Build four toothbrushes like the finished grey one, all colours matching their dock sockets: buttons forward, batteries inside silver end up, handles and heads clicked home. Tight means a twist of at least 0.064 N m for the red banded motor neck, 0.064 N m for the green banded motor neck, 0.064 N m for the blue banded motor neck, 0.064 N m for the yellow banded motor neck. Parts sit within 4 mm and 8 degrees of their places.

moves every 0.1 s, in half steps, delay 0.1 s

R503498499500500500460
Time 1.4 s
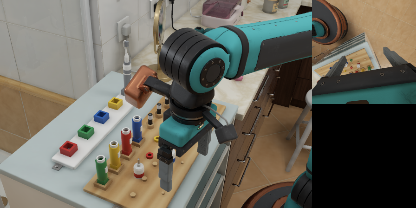C536 R518626375500600500437500422110

R493498510500500500460
R474502527500498500460
R449506552500496500460
R427512572500494500472
R413514585500490500500
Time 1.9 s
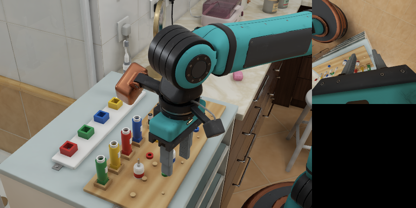C536 R512626380500600500438500421040

R406516590499486502500
R404516593501482503500
R405516594501482503500
R405518594502482501500
R405518594502484501500
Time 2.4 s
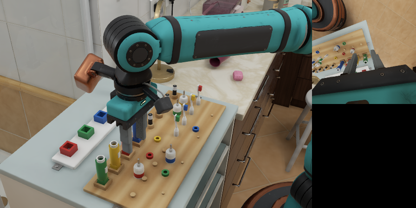C536 R490631400500600499448500415040

R408520589502486501500
R414520583502490501500
R433522564
R456524542
R481518522501498503500
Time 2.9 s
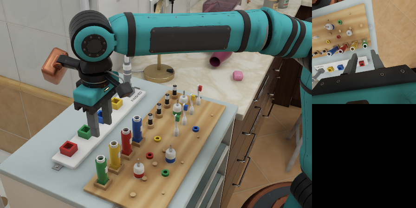C536 R471636418501600500455500411040

R495510509
hold
R502498501500500500500
hold
hold
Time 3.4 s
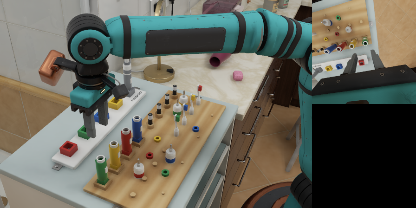C536 R469638419500600500456500410040

R505510496
R505532491
R504562489
R503586490
R504600493
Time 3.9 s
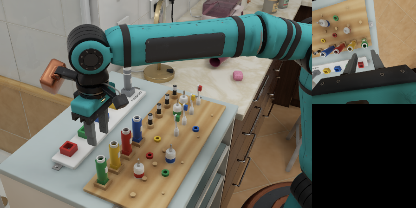C536 R469645418500600500456500410040

R505604496
R504594497499502502500
R503578499
R503554499
R504532502500500500500
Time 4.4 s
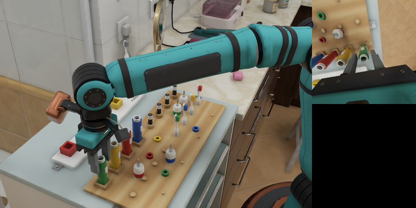C536 R470667417500600500455500411040

R504514502
hold
R503498499
R503496499500500500460
hold
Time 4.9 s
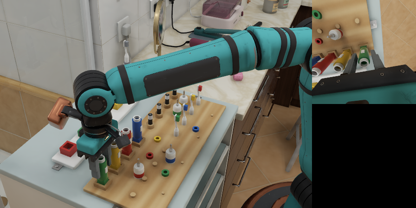C536 R470670417500600500455500411040

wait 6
R504496500
R504494500
hold
hold
hold
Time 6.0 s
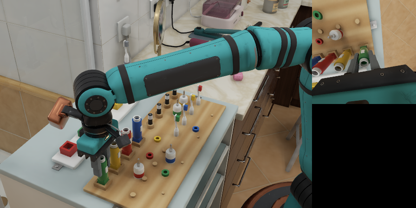C536 R470669417500600500455500411027

R504474500
R503448504
R495426522
R486424547
R472438580
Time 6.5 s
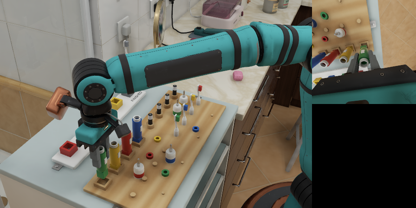C536 R469661419500600500455500411027

R463456605
R456474622
R456488626
R456498626
R456508626
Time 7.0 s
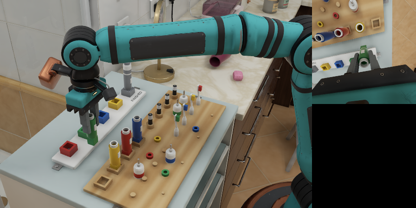C536 R460654443501600499455500411027

R458518618
R465526606
R476532573
R489534542
R499522515
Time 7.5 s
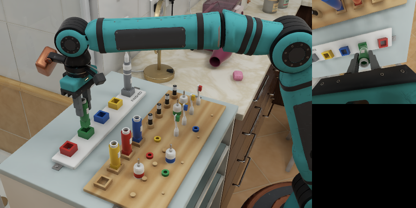C536 R452659466501600499455500411027

R503510504
hold
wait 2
R501500498
R500504500
R500508500
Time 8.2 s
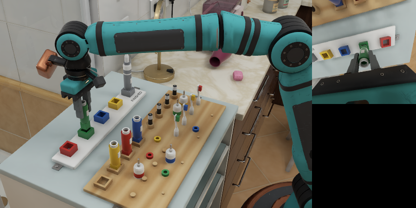C536 R451662467500600500455500411027

R502510501
R503510499499500502500
R503510499
R503510499
R503514499
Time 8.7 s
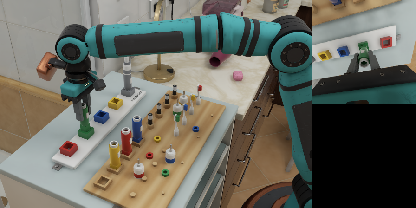C536 R451664467500600500455500411027

R503510499
R503510499
R503508499
R503510499
R502510501
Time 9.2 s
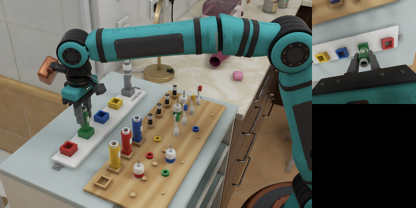C536 R451668467500600500455500411027

R502510501
R502510501
R503514499
R503518499
R503522499
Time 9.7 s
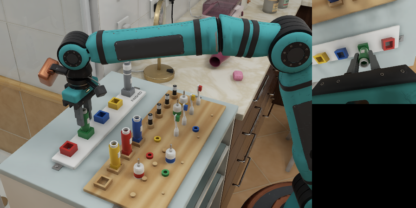C536 R451669467499600500455499411027

R502496501
hold
hold
R503496499
hold
hold
R503494499
R503492499
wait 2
R503496499
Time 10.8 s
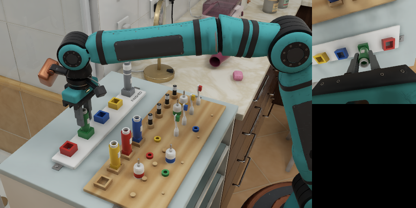C536 R451669467500600500455500411027

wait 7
R503496499500500500513
hold
R503494499
R502494501
hold
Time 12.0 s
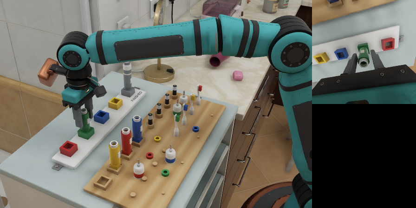C536 R451669466500600500455500411040

hold
R503492499
R503474499
R504452500
R512430500
R524420497
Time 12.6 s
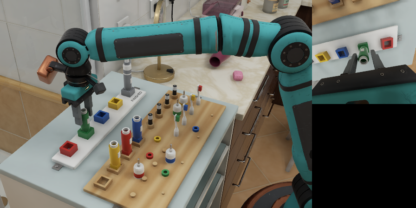C536 R451665466500600500455500411040

R553424490
R582436483
R607454479
R615470476
R619486478
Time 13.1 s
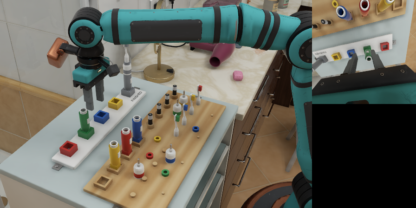C536 R463651464500600500455500411040

R616500479
R606514480
R589524483
R557530488
R530528496
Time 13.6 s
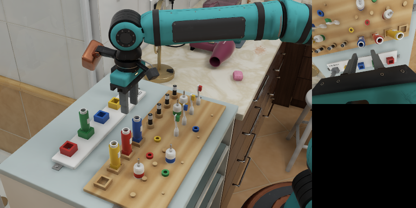C536 R487652460499600500455500411040

R510518499
hold
hold
hold
R504514500
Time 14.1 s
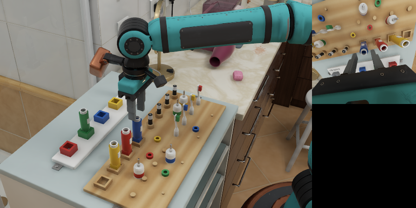C536 R491656459500600500455500411040

R504530502
R504550502
R502556501
R503552499
R503538499
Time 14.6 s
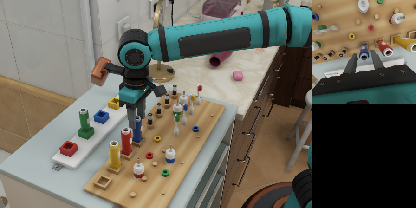C536 R491665459500600500455500411040

R503522499
R503510499
R502504501
hold
hold
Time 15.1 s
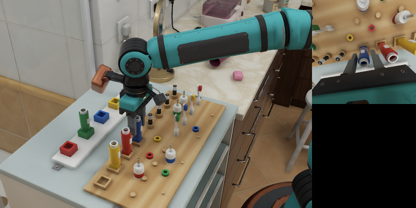C536 R491670459500600500455500411040

R503496499500500500460
hold
hold
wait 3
R502478501
R497458505
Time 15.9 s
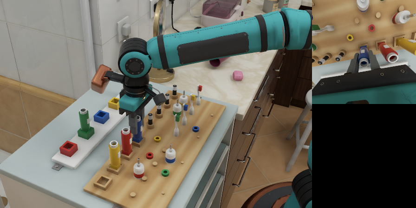C536 R491670459500600500455500411027

R479444523
R455444544
R431454565
R417466578
R411476584
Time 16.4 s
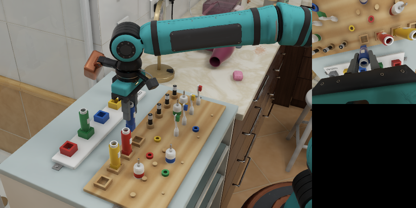C536 R484660465500600500455500411027

R410486585
R416498579
R429512568
R452524547
R475526525
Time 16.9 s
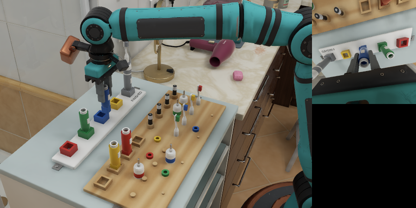C536 R464658483500600500455500411027

R493518508
hold
hold
hold
R502498501
R504502502
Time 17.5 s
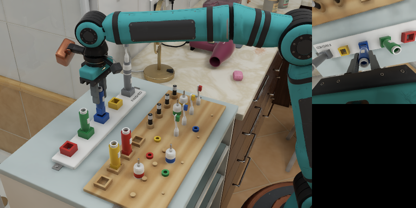C536 R461662486500600500455500411027

R504506502
R504508502
R503510499
R503510499
R503510499
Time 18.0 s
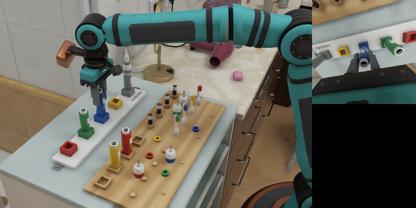C536 R461665486500600500455500411027

R502510501
R502508501
R502510501
R503510499
R503510499
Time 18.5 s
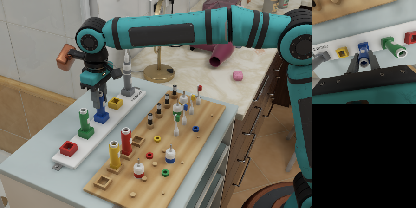C536 R461667486500600500455500411027

R503510499
R504508502
R504510502
R504512502
R502516501
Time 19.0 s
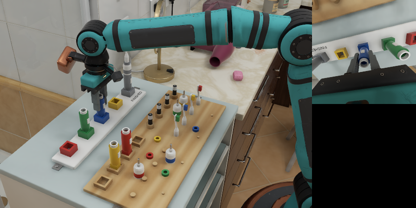C536 R461669486499600500455499411027

R502522501
R502496501500500500500
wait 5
R502494501
R502492501
hold
hold
R503496499
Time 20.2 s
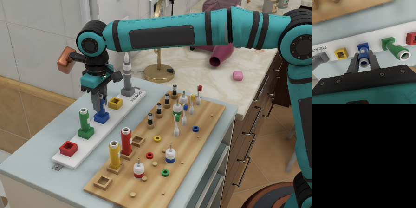C536 R461669486500600500455500411027

hold
hold
hold
R502496501500500500513
R502494501
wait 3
R504496500
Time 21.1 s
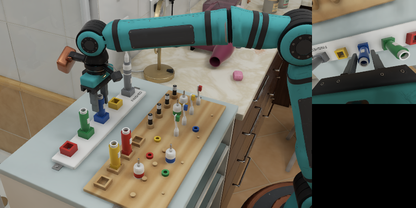C536 R460669486500600500455500411040

R504486500
R504466502
R504438497
R509412487
R520400468
R538410439
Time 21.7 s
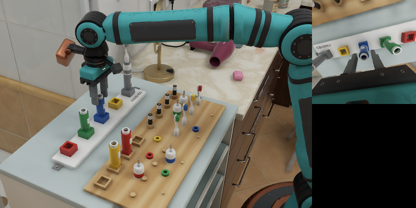C536 R461660485500600500455500411040

R552432412
R563458393
R566482388
R567502386
R565514390
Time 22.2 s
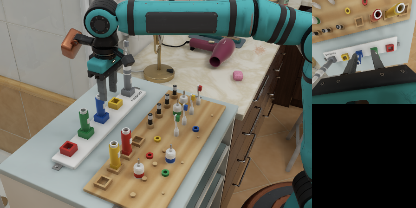C536 R471647467500600500455500411040

R560528398
R549536418
R531540447
R517532473
R507520490
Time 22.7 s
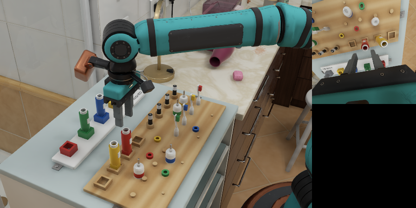C536 R483653446500600500455500411040

hold
hold
hold
R502512501
R502530501
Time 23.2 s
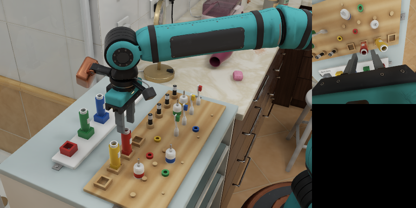C536 R484656445500600500455500411040

R502548501
R502556501
R503550499
R503538499
R504522500
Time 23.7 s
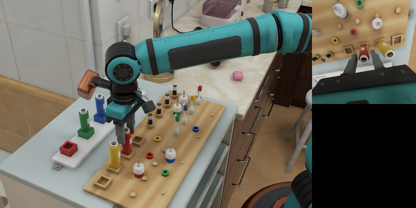C536 R484667445500600500455500411040

R504512502
hold
hold
R503498499
R503498499500500500460
hold
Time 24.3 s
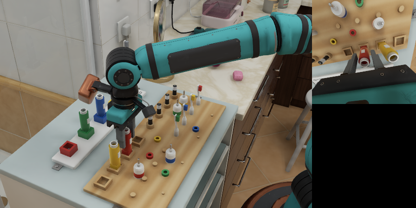C536 R484670445500600500455500411040

hold
hold
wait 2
R502474501
R495450502
R470430502
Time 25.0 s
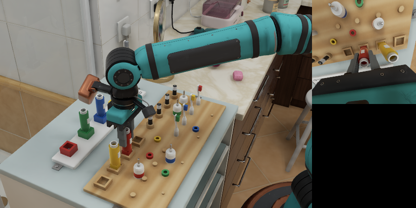C536 R484669445500600500455500411027

R439428503
R405444507
R385460510
R373480511
R372494510
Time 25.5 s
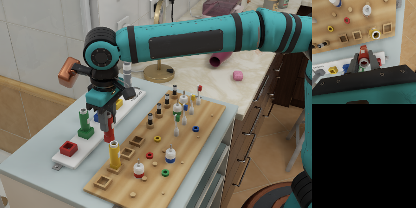C536 R469656446500600500455500411027

R379510509
R393522508
R428532506
R462532502
R490522501
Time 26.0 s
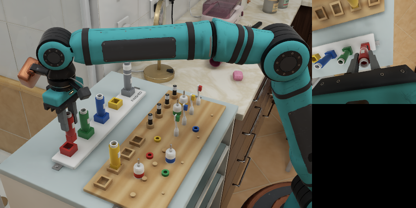C536 R443659448501600500455500411027

hold
hold
hold
hold
R502498501
R503504499
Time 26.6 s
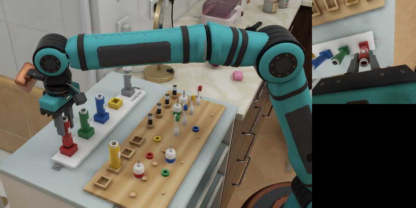C536 R442662448500600500455500411027

R501508498
R503510499
R502510501
R502510501
R502516501
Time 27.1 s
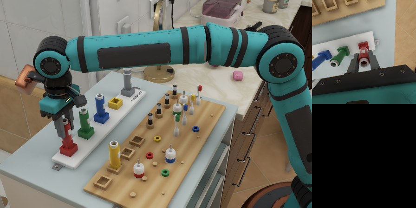C536 R442664448500600500455500411027

R502520501
R502524501
R502498501
hold
hold
hold
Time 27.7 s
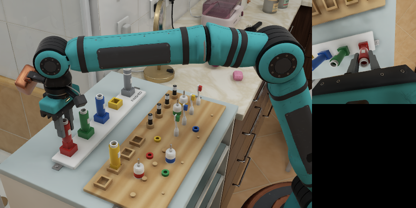C536 R442664448501600500455500410027

hold
hold
R502496501
R502494501
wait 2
R503494499
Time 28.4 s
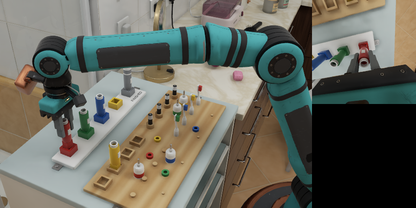C536 R442664448500600500455500411027

hold
hold
R504494500500490500500
R504492500500480500500
R504492500500480500500
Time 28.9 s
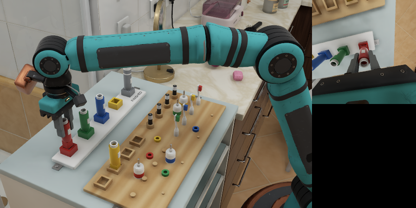C536 R442663448500600500456500410027

hold
hold
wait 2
R503500499
R503504499
R502508501
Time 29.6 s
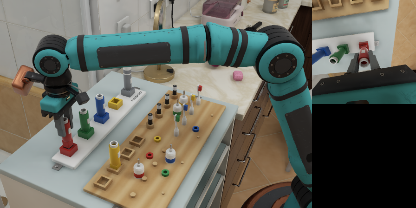C536 R442663448500600500464500407027

R502508501
R502506501
R503504499
hold
hold
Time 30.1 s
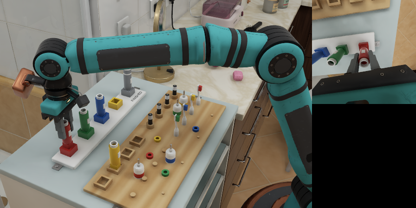C536 R442665448500600500464500407027

hold
R502498501
R502502501
R502506501
R504508500
R504510500
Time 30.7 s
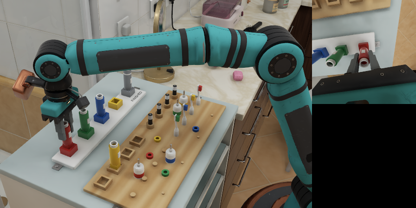C536 R442667448500600500464500407027

R504510500
R502510501
R502508501
R502508501
R503512499
